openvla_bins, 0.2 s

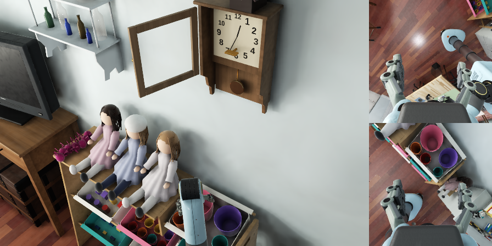R 44 312 1358, 10 43 90, 96 -29 3, 104. L -693 231 860, 5 77 63, 99 -13 8, 104. Camera 2304, -6 -77 -63

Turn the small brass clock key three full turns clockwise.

136 94 111 149 132 110 255 128 128 128 128 128 128 255
